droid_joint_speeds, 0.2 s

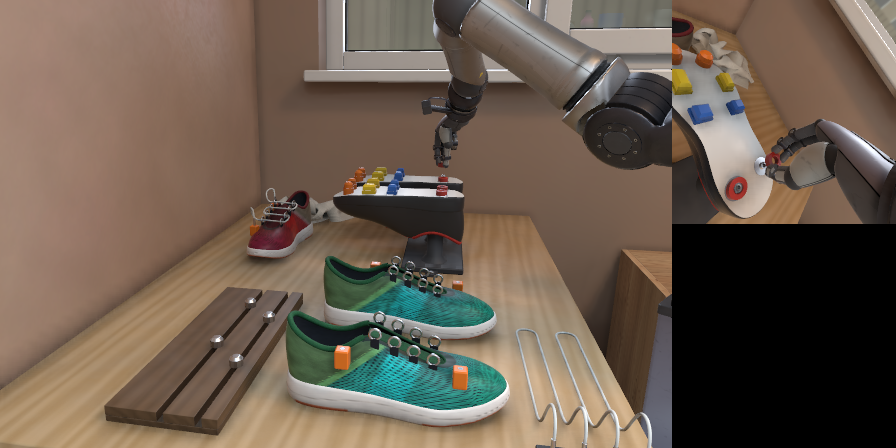R joints 151 48 -122 102 85 -35 -46, -145 -612 188, 0 0 -100, -60 -80 0, 13, tips 12 26 105, 21 52 106, 5 51 105, -8 36 47. Torso joints 744. Base. Camera 855 112 382, -66 -70 -27, -73 68 0

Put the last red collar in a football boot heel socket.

[0.04, 0.02, 0.04, 0.04, 0.09, 0.08, -0.11, 1.00, 0.000, 0.000, 0.000, 0.000, 0.000, 0.000, 0.000, 0.000, 0.000, 0.000, 0.000, 0.000, 0.000, 0.000, 0.000, 0.00]
